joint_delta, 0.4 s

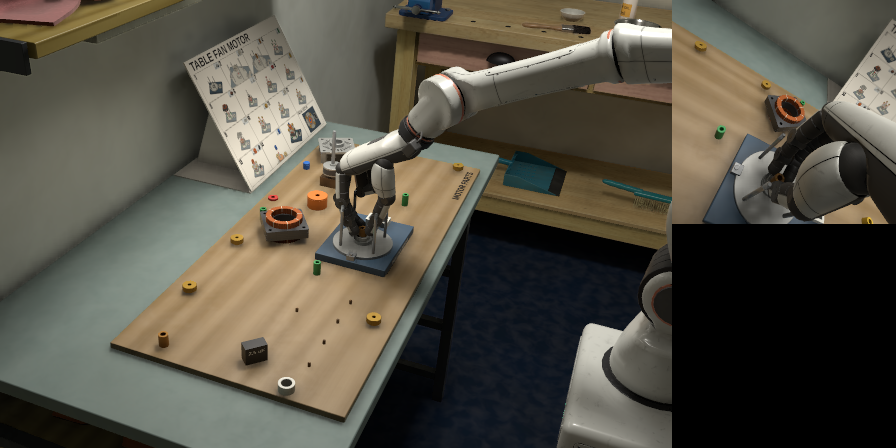R joints 9 -1 117 -1 35 -16, 600 -40 67, -4 5 -100, 99 -10 -5, 6, tips 22 53 176, 34 80 178, 9 80 177, -14 60 80, -31 59 72. Torso joints 335. Base. Camera 213 1103 766, 31 -81 -50, -92 -38 4

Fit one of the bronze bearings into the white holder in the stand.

R499476512502486504513t500494500i500508500m500508500r500498506l500499502 B500500500
